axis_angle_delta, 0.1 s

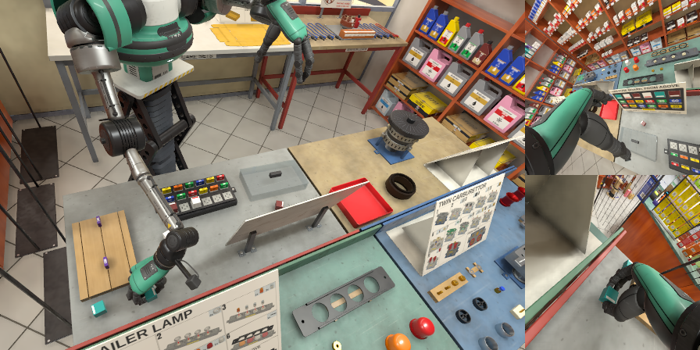R 447 -533 38, -1 0 -100, -44 -90 0, 23, tips 16 28 124, 23 66 125, 6 65 126, -10 40 63, -21 39 57. L 490 -85 554, 0 0 -100, -100 0 0, 96, tips 15 12 123, 21 -106 124, 4 -106 125, -13 -107 122, -28 -104 102. Base. Camera 710 -685 871, -20 64 -74, 86 48 19

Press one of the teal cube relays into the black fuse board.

right position: -0.2 0.7 3.8; rotation: 0.00 0.00 1.00 2.5; gripper: 0.8; thumb: 0.1 1.6 -0.5; index: -0.1 -0.9 -0.3; middle: -0.1 -0.9 -0.3; ring: 0.0 0.0 -0.2; little: 0.1 0.1 -0.2
left position: 0.0 0.0 0.0
base: 0.0 0.0 0.0
